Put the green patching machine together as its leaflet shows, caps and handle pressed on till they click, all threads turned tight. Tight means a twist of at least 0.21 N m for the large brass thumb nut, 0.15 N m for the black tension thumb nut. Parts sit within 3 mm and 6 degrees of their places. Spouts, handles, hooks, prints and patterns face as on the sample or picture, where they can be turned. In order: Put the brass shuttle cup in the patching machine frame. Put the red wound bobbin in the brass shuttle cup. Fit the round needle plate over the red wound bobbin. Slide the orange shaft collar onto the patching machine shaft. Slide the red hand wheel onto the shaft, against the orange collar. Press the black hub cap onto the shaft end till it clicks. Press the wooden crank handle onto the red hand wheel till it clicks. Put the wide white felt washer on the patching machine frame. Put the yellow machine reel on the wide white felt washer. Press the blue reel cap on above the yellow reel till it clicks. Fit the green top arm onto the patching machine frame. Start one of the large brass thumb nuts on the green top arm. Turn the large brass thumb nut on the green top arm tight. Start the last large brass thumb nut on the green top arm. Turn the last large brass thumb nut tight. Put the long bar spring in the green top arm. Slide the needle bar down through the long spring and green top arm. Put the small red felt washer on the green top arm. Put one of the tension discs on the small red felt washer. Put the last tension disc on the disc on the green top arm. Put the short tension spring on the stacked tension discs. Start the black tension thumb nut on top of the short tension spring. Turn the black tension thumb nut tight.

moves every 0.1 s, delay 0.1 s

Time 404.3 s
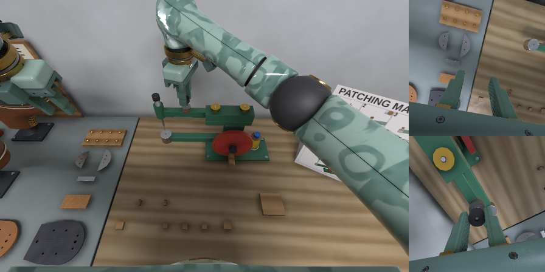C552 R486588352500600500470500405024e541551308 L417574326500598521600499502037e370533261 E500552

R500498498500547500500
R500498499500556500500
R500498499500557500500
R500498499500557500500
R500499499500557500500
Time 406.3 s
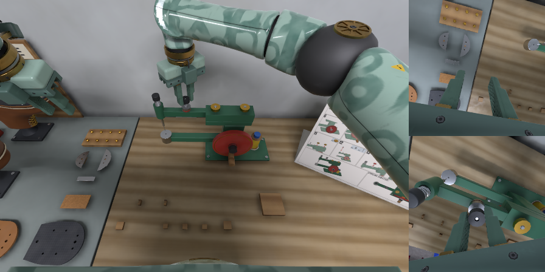C552 R486588352500600500591500541024e546532310 L417574326500598521600499502037e370533261 E500552

R500498499500557500500
R500498499500557500500
R500498499500557500500e497486497
R500498498500556500500
R500498499500553500510
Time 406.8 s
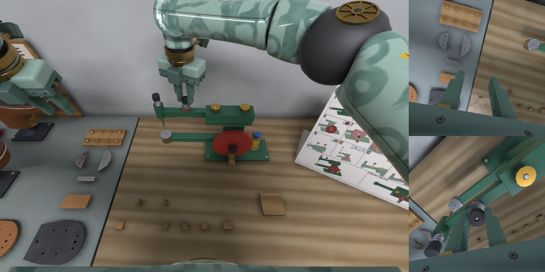C552 R486588352500600500581500442024e544526309 L417574326500598521600499502037e370533261 E500552

R500498499500534500500
hold
R500500499
R500500499500496500500
R500500499500477500500
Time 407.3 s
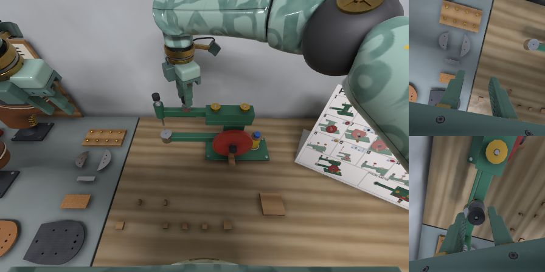C552 R486588352500600500552500415034e544524308 L417574326500598521600499502037e370533261 E500552

R501500500500456500500
R501500500500445500500
R500500500500443500500e503509501
R500500499500443500500
R500499499500443500500
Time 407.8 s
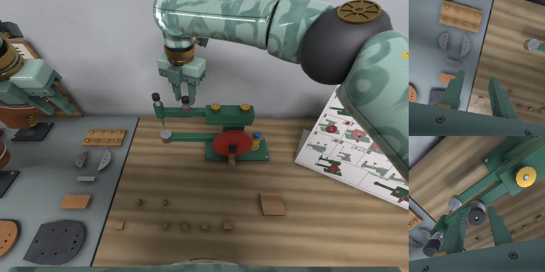C552 R486588352500600500598500482034e545530309 L417574326500598521600499502037e370533261 E500552

R500500499500443500500
R500500500500443500500
R500500500500443500500
R500499500500443500500
R501499499500443500500
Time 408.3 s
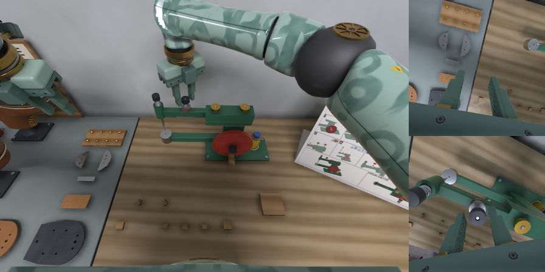C552 R486588352500600500565500576034e545536310 L417574326500598521600499502037e370533261 E500552

R500500499500443500500
R500500500500443500500e499508499
R500500500500443500500
R500500499500443500500
R500500499501443500500
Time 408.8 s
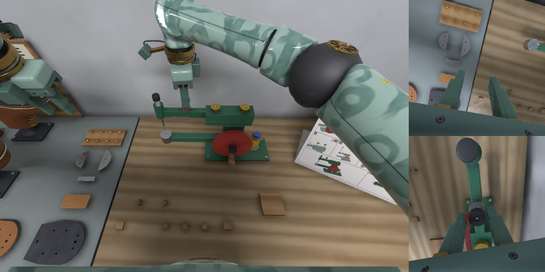C552 R486588352500600500467500594034e545541310 L417574326500598521600499502037e370533262 E500552

R500499499501443500500
R500499499500443500500
R500500500500443500500
R500500500500443500500
R501500500500442500500
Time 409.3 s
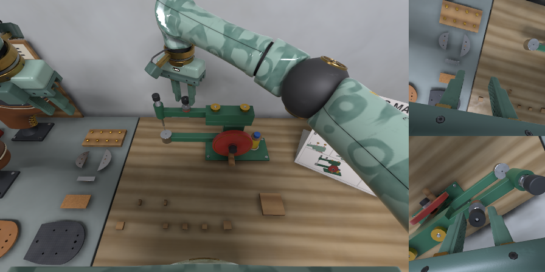C552 R486588352500600500402500519034e544546309 L417574326500598521600499502037e370533262 E500552

R501500499500443500500
R500500499500444500500
R499499499500443500500
R500499499500443500500
R501500500500446500500
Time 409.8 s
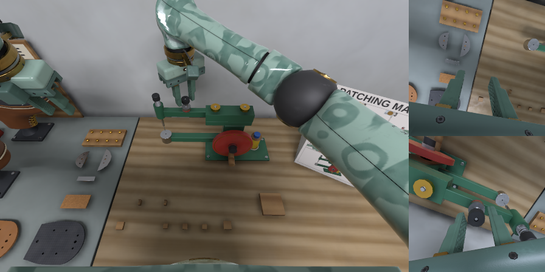C552 R486588352500600500434500425034e542550308 L417574326500598521600499502037e370533261 E500552

R500500500500466500500
hold
hold
R500499499500500500466
hold
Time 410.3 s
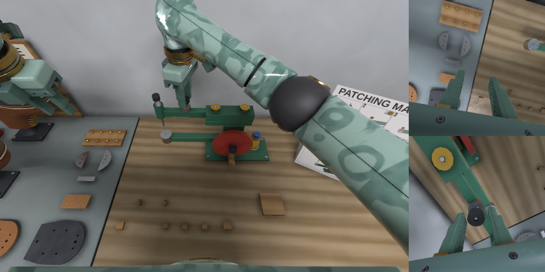C552 R486588352500600500470500405032e541551308 L417574326500598521600499502037e370533262 E500552

hold
hold
hold
hold
R500499498500524501500
R500499498500547501500
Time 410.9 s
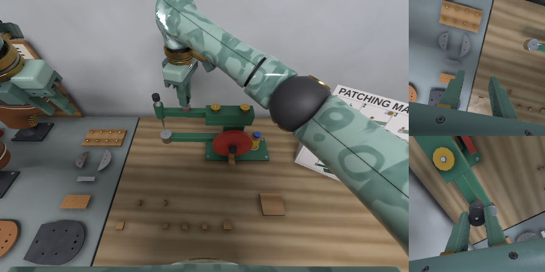C552 R486588352500600500458500409023e541551308 L417574326500598521600499502037e370533261 E500552

R500499498500556500500
R500499498500557500500
R500499498500558500500
R500499498500558500500e505488503
R500499498500558500500
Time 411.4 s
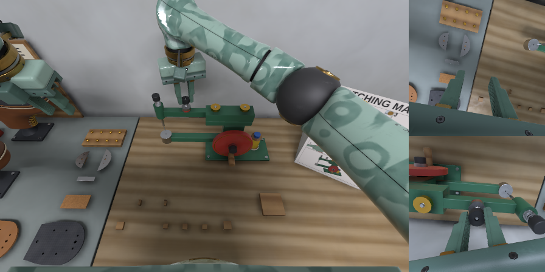C552 R486588352499600500401499489023e544547309 L417574326500598521600499502037e370533261 E500552

R500499498500558500500
R500499498500558500500
R500499498500558500500
R500499498500558500500
R500499498500558500500
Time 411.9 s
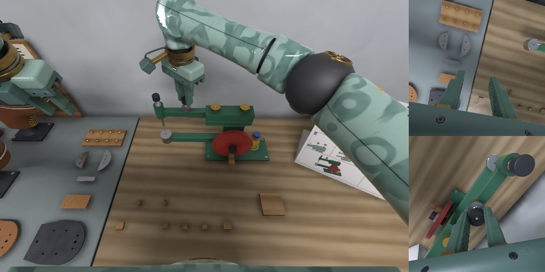C552 R486588352500600501440499580023e545542310 L417574326500598521600499502037e370533261 E500552

R500499498499558500500
R500499498499557500500
R500499498500557500500
R500499499500558500500
R500499499500558500500
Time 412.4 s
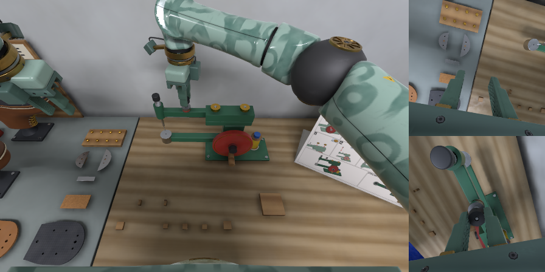C552 R486588352500600501539499592023e546537310 L417574326500598521600499502037e370533261 E500552

R500499499500558500500e500486499
R500499499500557500500
R500499499500557500500
R500499499500557500500
R500499499500557500500
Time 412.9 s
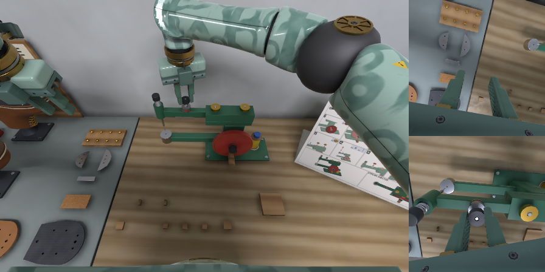C552 R486588352500600500599500512023e545531310 L417574326500598521600499502037e370533261 E500552

R500499499500557500500
R500499499500557501500
R500499499500557501500e498486498
R500499499500553500511
R500499499500534500500
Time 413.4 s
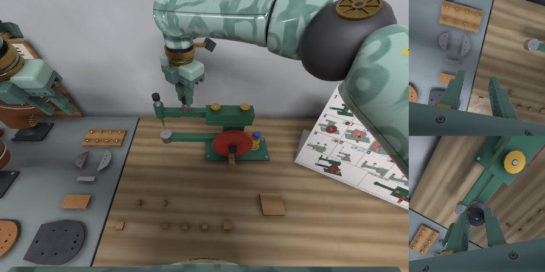C552 R486588352500600500562500422034e543525308 L417574326500598521600499502037e370533261 E500552

R500499500501510501500
R500500500500481501500
R500499499500459500500
R501499500500449500500
R501500500500447500500
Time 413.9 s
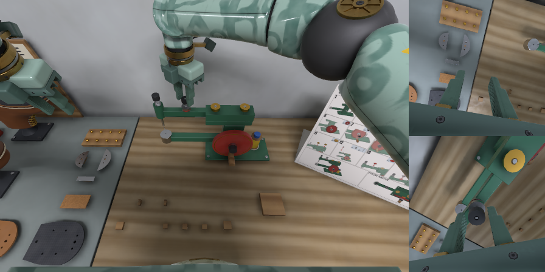C552 R486588352500600500586500450034e545527309 L417573326500598521600499502037e370533261 E500552

R501500500500447500500
R500500499500447500500
R500500499500447500500e502507500
R500500499501448500500
R500500499500447500500
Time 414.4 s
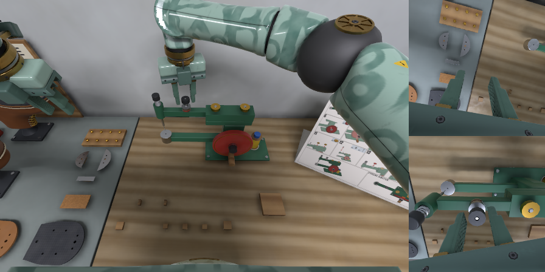C552 R486588352500600500590500543034e546533310 L417574326500598521600499502037e370533261 E500552

R500500500500447500500
R500500500500447500500
R500499499500448500500
R500499499500448500500
R500499500501448500500
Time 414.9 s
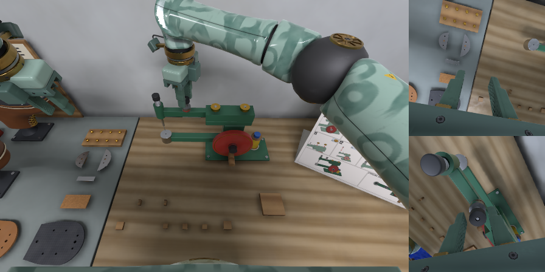C552 R486588352500600500516500599034e545538310 L417574326500598521600499502037e370533261 E500552

R500500500501447500500
R500500499500447500500
R500500499500447500500
R500500499500447500500
R500500499500447500500
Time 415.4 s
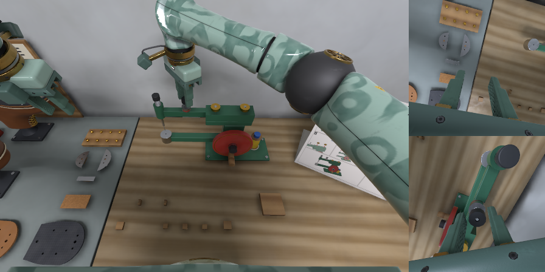C552 R486588352500600500427500569034e545543310 L417574326500598521600499502037e370533261 E500552

R500500500500448500500
R501499500501448500500e499504500
R501500499501448500500
R500500499500447500500
R500500500500450500500
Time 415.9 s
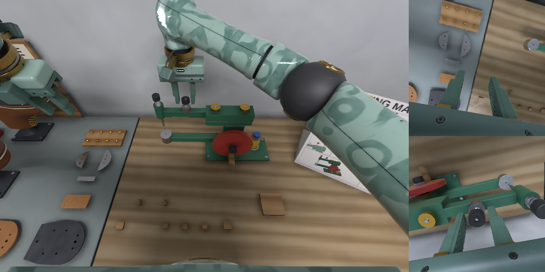C552 R486589352500600500402500480034e543547309 L417574326500598521600499502037e370533262 E500552

R500499500500468500500
hold
hold
R500500499500500500467
hold
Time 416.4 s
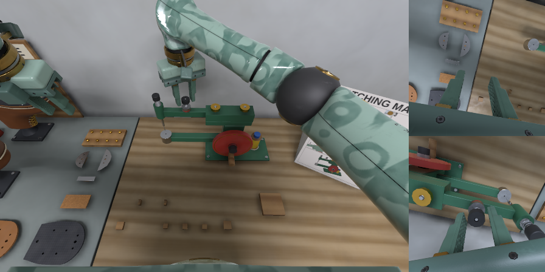C552 R486588352500600500412500453024e543548309 L417574326500598521600499502037e370533262 E500552

hold
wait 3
R499500499500522500500
R499500499500544500500
R499499499500553500500
R500499499500553500500
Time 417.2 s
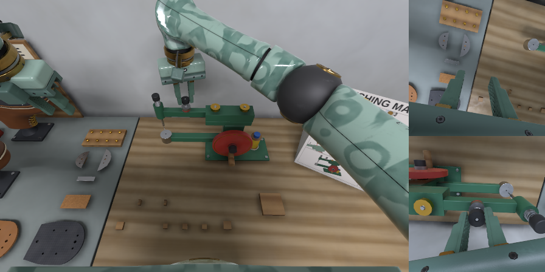C552 R486588352500600500400500492024e543546309 L417574326500598521600499502037e370533261 E500552

R500499499500553500500
R500499499500554500500
R500499499500554500500
R500499499500554500500
R500499499500553500500
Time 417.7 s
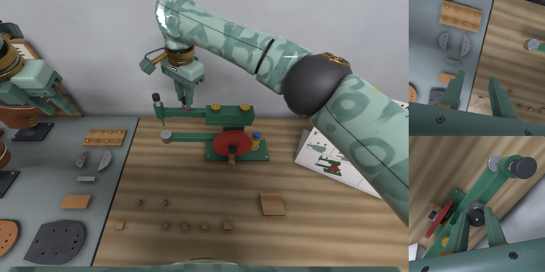C552 R486589352500600500438500578024e545542310 L417574326500598521600499502037e370533261 E500552

R500499499500553500500
R500499499500554500500
R500499499500553500500
R501499499500553500500e501487501
R501499498500553500500
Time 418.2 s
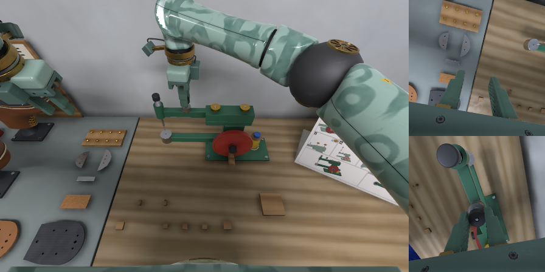C552 R486589352499600500530500595024e546537310 L417574326500598521600499502037e370533261 E500552

R501499498500553500500
R500499498500554500500
R500499498500553499500
R500499498500553500500
R500499498500553500500
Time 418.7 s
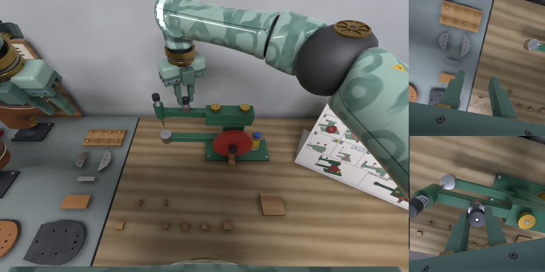C552 R486589352500600501596500529024e546532310 L417574326500598521600499502037e370533261 E500552

R500499498500553500500
R500499498500553500500e497487498
R500498498499553500500
R499498498499554500500
R499498498500550500500
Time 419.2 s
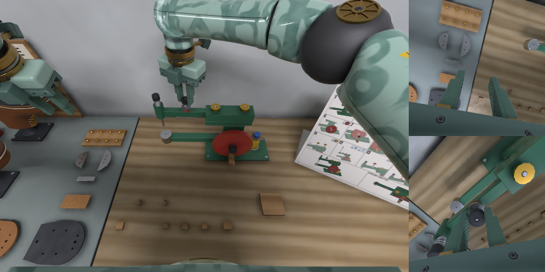C552 R486589352500600500578500437024e544526309 L417574326500598521600499502037e370533261 E500552

R499498498500531500500
R500499499500500500500
hold
hold
hold
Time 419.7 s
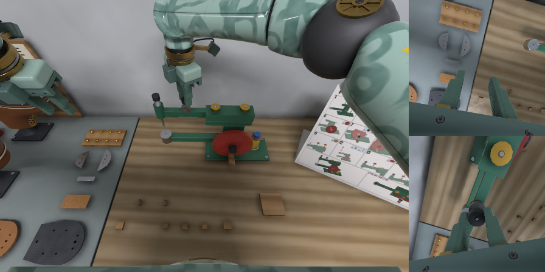C552 R486589352500600500557500418024e544526309 L417574326500598521600499502037e370533261 E500552

hold
R500499499500500500500
R500499499500505500500
R500499499500510500500
R500499499500513500500
R500499499500513500500
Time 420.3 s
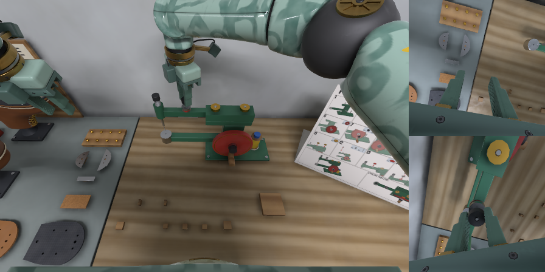C552 R486589352500600500549500413024e544525309 L417574326500598521600499502037e370533261 E500552

R500499499500509500500
hold
hold
R500499500500501500510
hold
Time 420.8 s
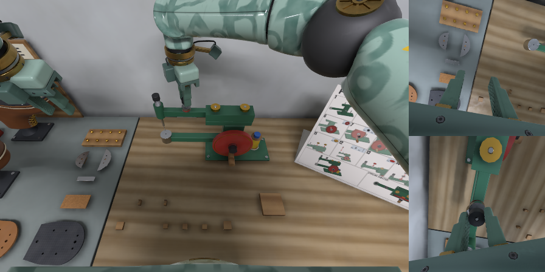C552 R486589352500600500542500409028e544525309 L417574326500598521600499502037e370533261 E500552

hold
hold
R501498499
R501489499
R503479499500500500507
R513471496
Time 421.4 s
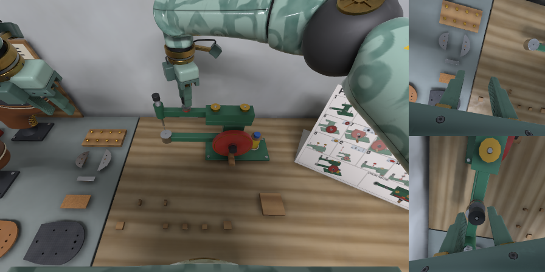C552 R486586352500600500542500409034e544523308 L417574326500598521600499502037e370533261 E500552

R525467492
R540470488
R550477484
R554484483e557478491
R553488483
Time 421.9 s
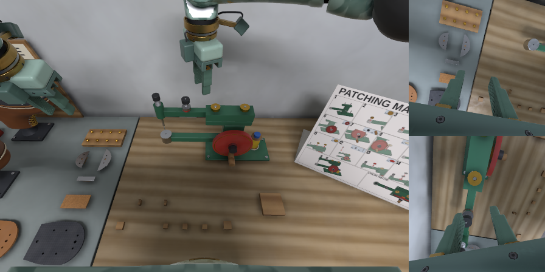C552 R504572347500600501542501409041e568510306 L417574326500598521600499502037e370533261 E500552

R547492485
R540495487
R530498490
R521499493
R512499496
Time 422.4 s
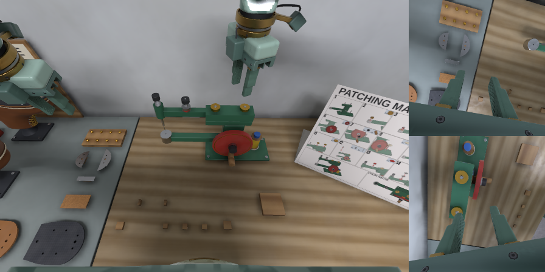C552 R525569341500600501542501409041e586506301 L417574326500598521600499502037e369533261 E500552

hold
hold
hold
hold
hold
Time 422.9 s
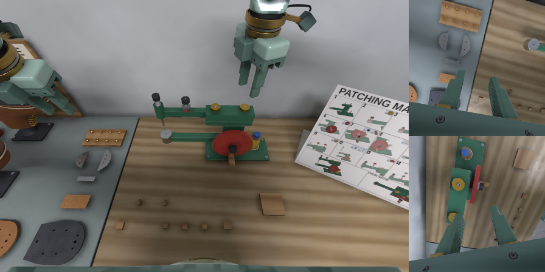C552 R527568341500600500542500409041e587506301 L417574326500598521600499502037e370533261 E500552

R500500500
hold
hold
hold
R501500499
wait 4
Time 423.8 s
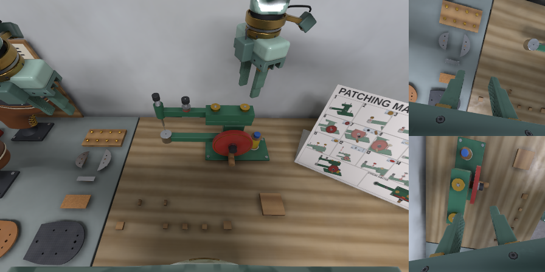C552 R527569341500600500542500409041e588506301 L417574326500598521600499502037e370533261 E500552

hold
hold
hold
hold
hold
